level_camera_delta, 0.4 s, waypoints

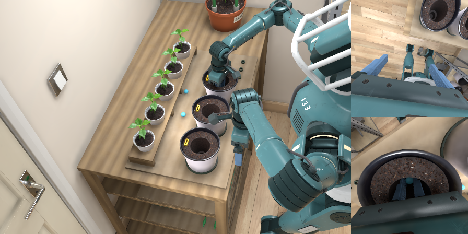R 58 1203 1105, 0 100 0, -53 0 -85, 19. L 97 986 662, 0 100 0, 30 0 95, 110. Base. Camera 2111, -9 78 62, 99 11 0

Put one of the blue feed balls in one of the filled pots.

R500500500500500500515 L500500500 B500500500
